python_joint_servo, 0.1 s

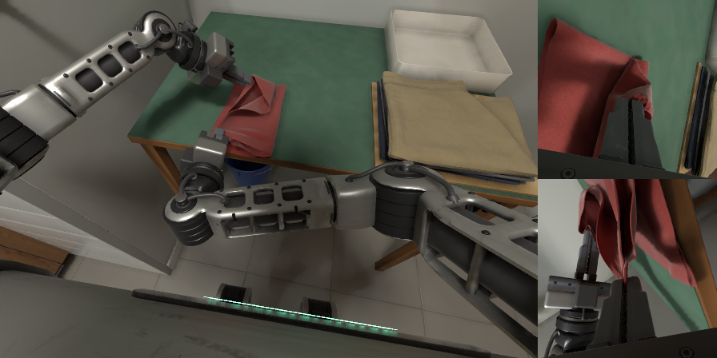R joints 52 -11 -102 87 -21 -96 -157, 420 162 842, 96 12 -26, -28 26 -93, 3. L joints 53 38 -52 76 -90 54 -155, 598 142 847, 39 -65 -65, -4 -72 69, 2. Torso joints 354. Base. Head 9 58. Camera 108 10 1212, 52 8 -85, 15 -99 0
right.servo_j([0.912, -0.200, -1.777, 1.524, -0.373, -1.674, -2.748])
right.gripper.move(0.003)
left.servo_j([0.928, 0.662, -0.910, 1.322, -1.579, 0.943, -2.705])
left.gripper.move(0.002)
torso.move(0.354)
base.move(0.000, 0.000, 0.000)
head.move(0.150, 1.018)

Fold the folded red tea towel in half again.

right.servo_j([0.916, -0.227, -1.789, 1.479, -0.329, -1.641, -2.804])
left.servo_j([0.908, 0.667, -0.899, 1.296, -1.555, 0.937, -2.757])
left.gripper.move(0.003)
